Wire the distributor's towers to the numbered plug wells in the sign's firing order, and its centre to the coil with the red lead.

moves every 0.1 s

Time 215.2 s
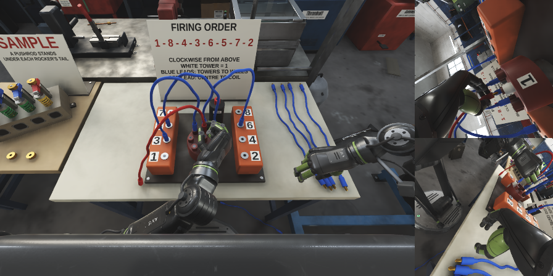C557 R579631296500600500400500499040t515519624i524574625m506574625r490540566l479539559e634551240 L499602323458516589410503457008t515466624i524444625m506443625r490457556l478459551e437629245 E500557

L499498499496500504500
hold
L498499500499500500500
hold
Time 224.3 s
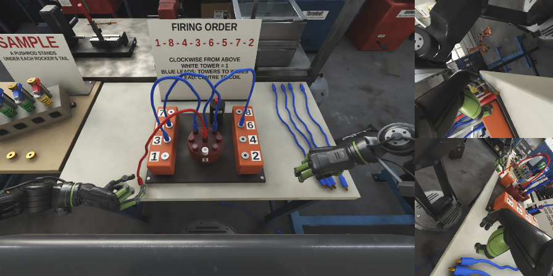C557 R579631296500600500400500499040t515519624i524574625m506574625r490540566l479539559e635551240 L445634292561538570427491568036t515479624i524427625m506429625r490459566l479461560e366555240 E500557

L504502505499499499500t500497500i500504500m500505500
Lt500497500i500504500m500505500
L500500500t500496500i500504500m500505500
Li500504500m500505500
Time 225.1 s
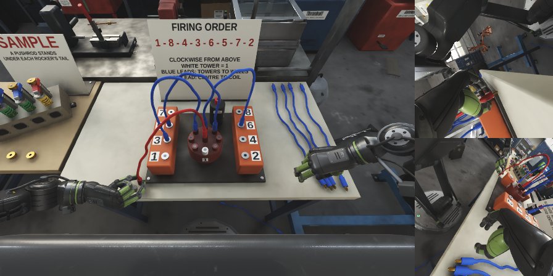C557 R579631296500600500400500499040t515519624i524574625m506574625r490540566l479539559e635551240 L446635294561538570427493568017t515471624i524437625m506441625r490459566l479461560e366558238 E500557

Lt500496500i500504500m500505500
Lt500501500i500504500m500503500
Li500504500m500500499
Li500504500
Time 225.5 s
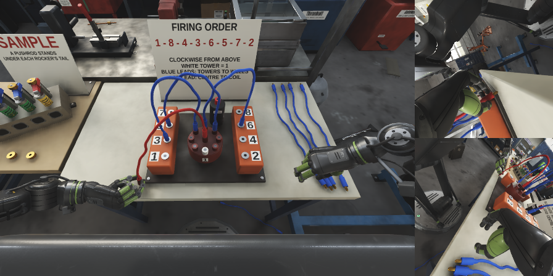C557 R579631296500600500400500499040t515519624i524574625m506574625r490540566l479539559e635551240 L446635293561538570427493568014t515471625i524442625m506444626r490459566l479461560e366558238 E500557

Li500504500
Li500505500
Lt500498500i499500500
Lt500492498i499502499m500503499r500500499l500500499
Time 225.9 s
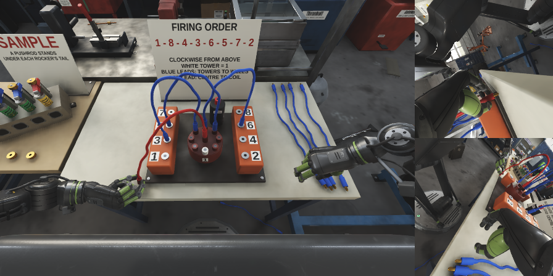C557 R579631296500600500400500499040t515519624i524574625m506574625r490540566l479539559e635551240 L446635293561538570427493568013t515472624i524445626m506443625r490459566l479461560e366558238 E500557

Lt501486497i498504498m499505498r500500497l500500497
Lt501484495i499507497m499506497
Lt501486496r500500497
Li499508497m500507497r500500497l501499498
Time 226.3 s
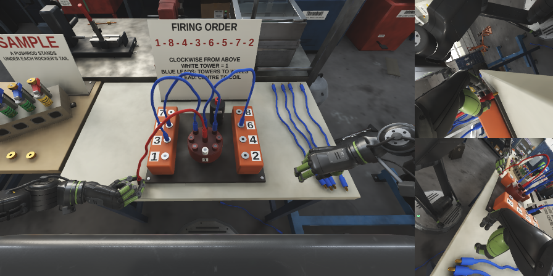C557 R579631296500600500400500499040t515519624i524574625m506574625r490540566l479539559e635551240 L446635293561538570427493568010t515469624i524444625m506444625r490459563l479461557e366558238 E500557

Ll501499498
Lr500500497l501499498
L500499500t501485496i498508497m499508497r500500497l500500498
L499491502498502498500t503472489i496514494m499514493l500500498
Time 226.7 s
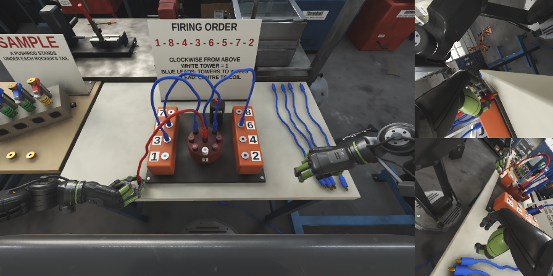C557 R579631296500600500400500499040t515519624i524574625m506574625r490540566l479539559e635551240 L446635294561538570427493568010t515469624i524444625m506444625r490459560l479460554e366558238 E500557

L496479506496505496500t506458478i495522489m498521488r500499498l500500498
L493470514494507494500t507455474i495524487m498522486r500499498l500499498
L492464523493508492500i496525487
L492462530494508491500m497522486r499499498
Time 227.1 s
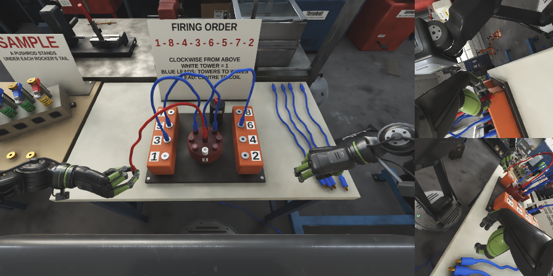C557 R579631296500600500400500499040t515519624i524574625m506574625r490540566l479539559e634551240 L444623299570538561433505574008t515467624i523444625m507445625r490459558l479459552e366556240 E500557

L494463535495508492500l500499499
L497465538496507493500t506456475i495525487
L501467540497505494500
L505468541498504495500
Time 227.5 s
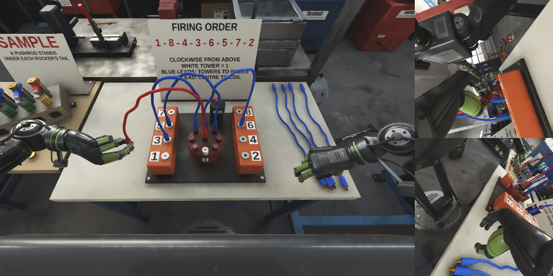C557 R579631296500600500400500499040t515519624i524574625m506574625r490540566l479539559e635551240 L443608316580533550442516580008t515468624i524445625m507445625r490458557l478458551e371576244 E500557

L508469542499503496500
L512471542500502497500
L515471541501501497500
L519473540502501498500
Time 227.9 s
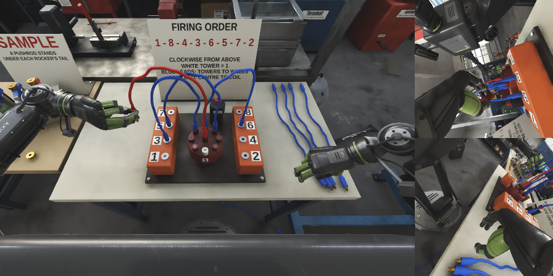C557 R579631296501600500400501499040t515519624i524574625m506574625r490540566l479539559e635551240 L448595334583530547447520582008t515468624i524445625m507445625r490458557l478458551e379586262 E500557

L523474539
L528476536503500499500
L532478534505500499500
L536482530505499500500
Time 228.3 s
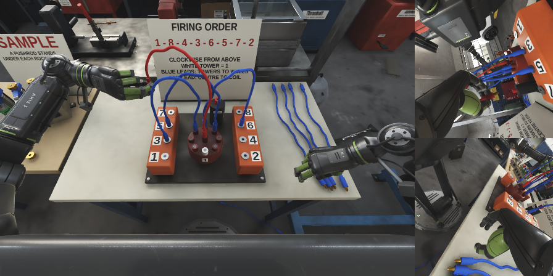C557 R579631296501600500400501499040t515519624i524574625m506574625r490540566l479539559e634551240 L460585350585526546448517584008t515468624i524445625m507445625r490458557l478458551e390587280 E500557

L540484526505499501500
L544488520506500501500
L547491514506500501500
L549496507506500502500
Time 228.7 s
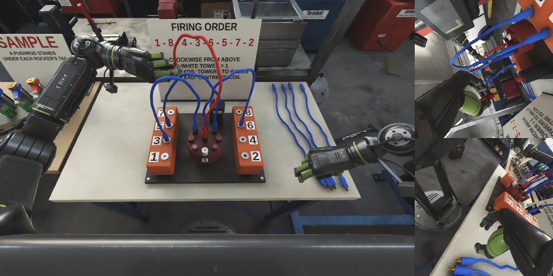C557 R579631296500600500400500499040t515519624i524574625m506574625r490540566l479539559e634551239 L479580360584524548448509585008t515468624i524445625m507445625r490458557l478458551e401586293 E500557

L550500500506500502500
L546504495506501501500
L541507491505501501500
L533511491
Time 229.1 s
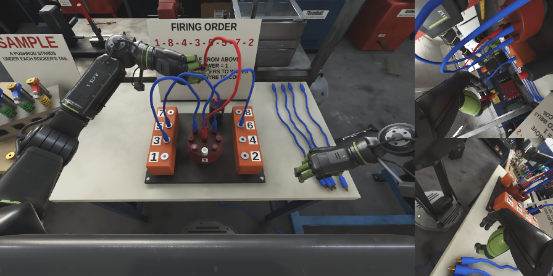C557 R579631296500600500400500499040t515519624i524574625m506574625r490540566l479539559e634551239 L500581360584522549449501586008t515468624i524445625m507445625r490458557l478458551e410587297 E500557

L526513492
L514509495
L504503497
hold
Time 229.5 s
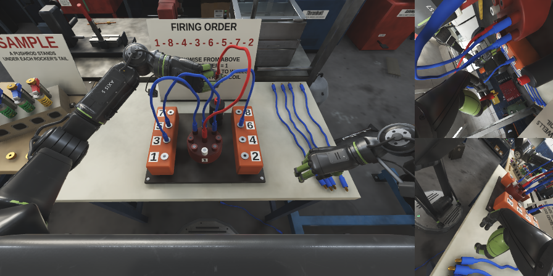C557 R579631296500600500400500499040t515519624i524574625m506574625r490540566l479539559e634551239 L507586358584522549449500586008t515468624i524445625m507445625r490458557l478458551e414590298 E500557

hold
L499499499
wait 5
L498498498
hold
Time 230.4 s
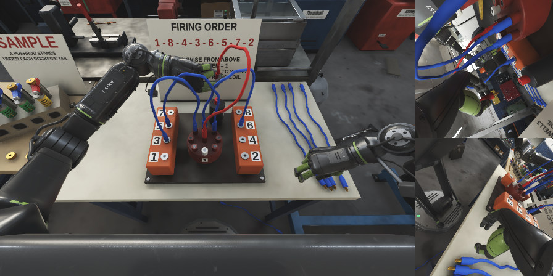C557 R579631296500600500400500499040t515519624i524574625m506574625r490540566l479539559e634551239 L507585358584522549449500586008t515468624i524445625m507445625r490458557l478458551e414590298 E500557

L498499498
hold
hold
L500509499501500500500t507456474m497523485r500499499
L502519499502500499500
